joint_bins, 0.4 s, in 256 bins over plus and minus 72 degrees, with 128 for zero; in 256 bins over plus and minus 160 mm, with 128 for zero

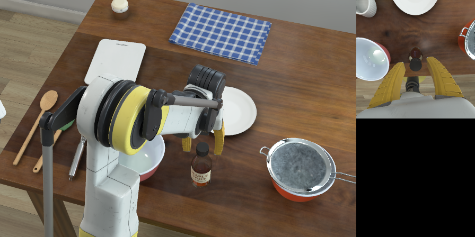R joints 56 19 139 0 90 161, 283 -368 923, 0 0 -100, -60 -80 0, 62. Torso joints 92. Camera -349 39 2026, 54 -29 -79, -48 -88 -1

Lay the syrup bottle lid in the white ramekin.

128 128 128 128 128 131 142 128
